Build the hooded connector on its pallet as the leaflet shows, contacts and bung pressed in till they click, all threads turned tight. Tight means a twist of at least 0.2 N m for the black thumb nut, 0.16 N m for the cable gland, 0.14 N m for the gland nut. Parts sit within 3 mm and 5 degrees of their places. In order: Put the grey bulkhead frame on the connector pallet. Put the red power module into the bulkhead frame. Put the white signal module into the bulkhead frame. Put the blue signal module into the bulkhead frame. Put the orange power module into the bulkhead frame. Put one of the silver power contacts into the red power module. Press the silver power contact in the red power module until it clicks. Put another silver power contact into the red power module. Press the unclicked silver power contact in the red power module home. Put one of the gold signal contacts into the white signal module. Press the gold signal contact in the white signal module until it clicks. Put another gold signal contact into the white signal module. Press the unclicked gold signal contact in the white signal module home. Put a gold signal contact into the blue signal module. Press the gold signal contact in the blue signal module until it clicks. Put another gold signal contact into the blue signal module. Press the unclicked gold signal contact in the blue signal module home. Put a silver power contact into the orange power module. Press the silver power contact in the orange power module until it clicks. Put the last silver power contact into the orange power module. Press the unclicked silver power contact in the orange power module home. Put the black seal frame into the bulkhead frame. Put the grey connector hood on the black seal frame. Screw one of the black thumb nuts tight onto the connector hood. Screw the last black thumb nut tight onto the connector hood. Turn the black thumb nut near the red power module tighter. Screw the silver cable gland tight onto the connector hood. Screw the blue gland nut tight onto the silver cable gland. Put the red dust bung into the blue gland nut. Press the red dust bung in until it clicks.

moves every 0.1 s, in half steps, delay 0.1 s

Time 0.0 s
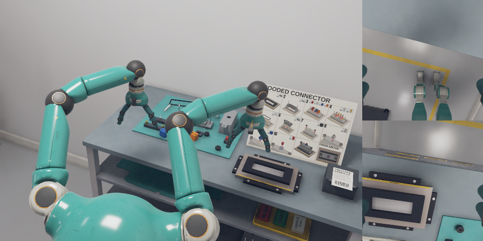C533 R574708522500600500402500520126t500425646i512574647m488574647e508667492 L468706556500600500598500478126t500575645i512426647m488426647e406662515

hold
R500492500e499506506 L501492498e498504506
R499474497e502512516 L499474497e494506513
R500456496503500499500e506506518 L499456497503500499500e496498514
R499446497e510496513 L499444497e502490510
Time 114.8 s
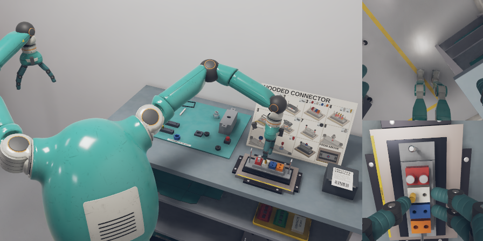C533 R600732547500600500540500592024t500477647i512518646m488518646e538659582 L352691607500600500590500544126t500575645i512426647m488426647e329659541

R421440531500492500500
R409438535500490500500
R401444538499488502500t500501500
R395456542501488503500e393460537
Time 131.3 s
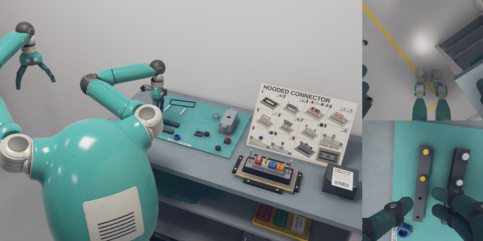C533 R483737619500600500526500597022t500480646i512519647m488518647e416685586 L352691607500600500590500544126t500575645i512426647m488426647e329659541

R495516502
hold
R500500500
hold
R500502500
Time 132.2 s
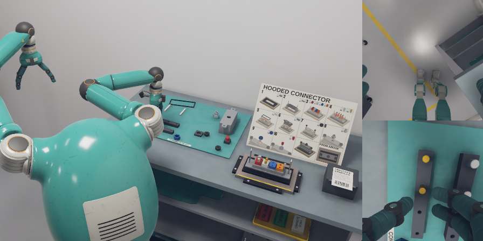C533 R482745619500600500526500597022t500480646i512519647m488518647e416689586 L352691607500600500590500544126t500575645i512426647m488426647e329659540

R500528500
R498520499
R500510500
R500504500
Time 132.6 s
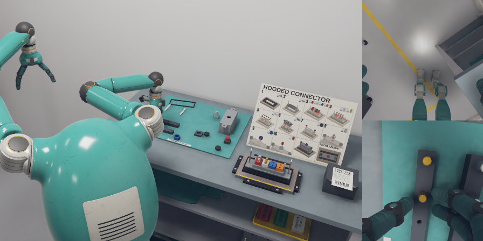C533 R482749619500600500526500597022t500480646i512519647m488518647e416691585 L352691607500600500590500544126t500575645i512426647m488426647e329659540

hold
R500500500t500505500i500495500m500496500
Rt500506500i500494500m500495500
Rt500506500i500494500m500495500
Rt500506500i500494500m500495500
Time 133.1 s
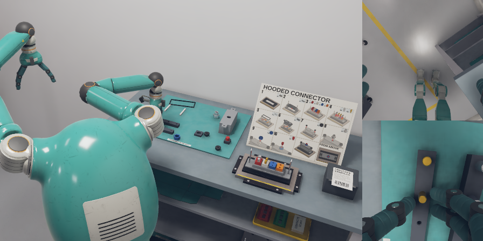C533 R482750619500600500526500597015t500484646i512516647m488516647e416691585 L352691607500600500590500544126t500575645i512426647m488426647e329659540

Rt500506500i500494500m500495500
Rt500506500i500494500m500495500
Rt500501500i500498499m500495500
Rt500500499m500495500
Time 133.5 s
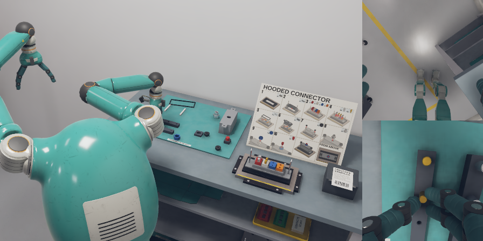C533 R482749619500600500526500597003t500490646i512511648m488509647e416691585 L352691607500600500590500544126t500575645i512426647m488426647e329659540

Rt500503499i500496499m500499500
Rt500509496i500492497m500497498
Rt500514494i500488495m500494496
Rt500516493i500486494m500492496
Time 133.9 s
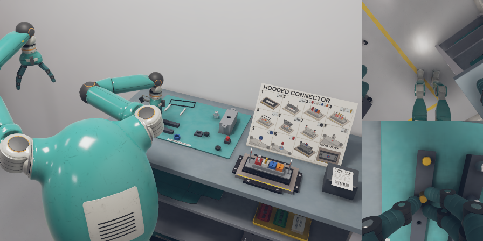C533 R482750619500600500526500597000t500491645i512510648m488506646e416691585 L352691607500600500590500544126t500575645i512426647m488426647e329659540

Rt500514494i500485494
Rt500513494
Ri500484493
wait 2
R500494500
R502488501
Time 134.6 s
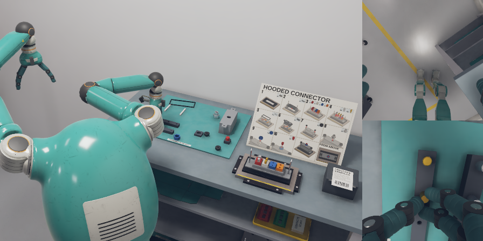C533 R482749619500600500526500597000t500493645i512511648m488502644e416691585 L352691607500600500590500544126t500575645i512426647m488426647e329659540

R502482501
R500478500
R500474500
R500474500
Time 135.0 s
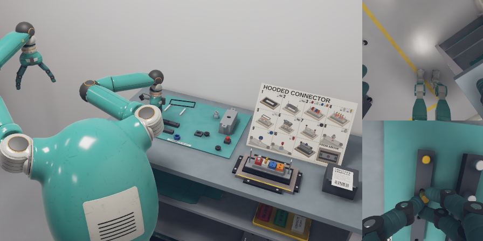C533 R482745619500600500526500597000t500493645i512511648m488502644e416688585 L352691607500600500590500544126t500575645i512426647m488426647e329659540

R500484500
hold
R500500500
hold
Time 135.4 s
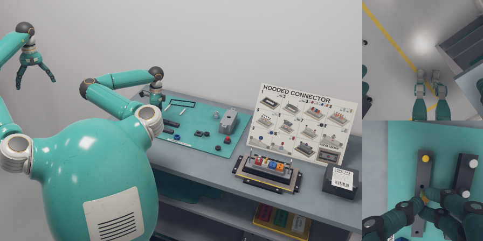C533 R482742619500600500526500597000t500493645i512511648m488502644e416687585 L352691607500600500590500544126t500575645i512426647m488426647e329659540

R500498500
R503484499
R508464497
R513438495
R521420492e517442507
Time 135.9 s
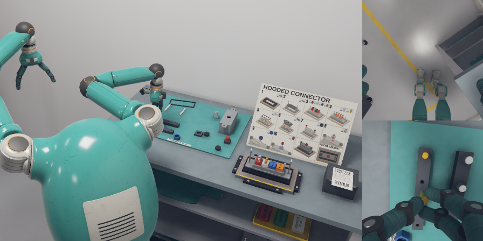C533 R483737619500600500526500597000t500493645i512511648m488502644e416685586 L352691607500600500590500544126t500575645i512426647m488426647e329659540

R537412485t500511494e527432514
R554414480e539430521
R572430474502500501500
R588450468
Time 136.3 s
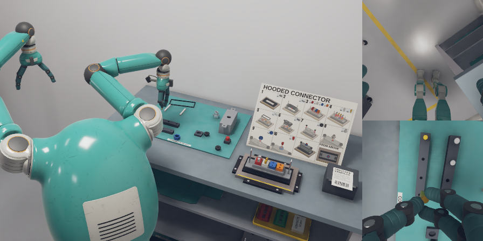C533 R494717615500600502526499597000t500493645i512511648m488502644e425668590 L352691607500600500590500544126t500575645i512426647m488426647e329659540

R598476464
R601490463503500499500
R601498458e582460537
R598500453503500499500
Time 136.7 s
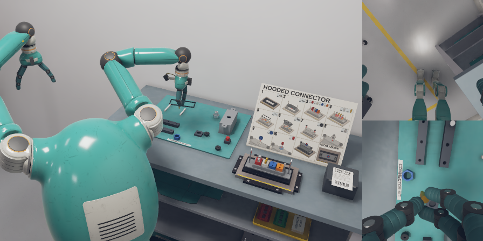C533 R513714608500600503526497597000t500493645i512511648m488502644e438661597 L352691607500600500590500544126t500575645i512426647m488426647e329659540

R596500448503498499500t500511495i500483492
R594500444503498499500
R591502441503500499500e603462509
R590502436503500499500e603464503
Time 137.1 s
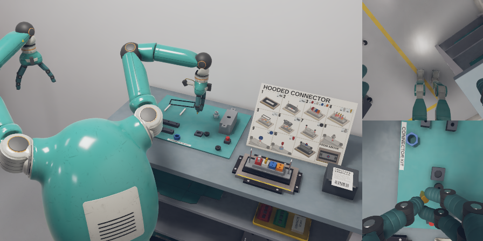C533 R536713594499600506525495597000t500493645i512511648m488502644e464650603 L352691607500600500590500544126t500575645i512426647m488426647e329659540

R589500434503500499500
R587500433503500499500
R585502434
R586502432503500499500
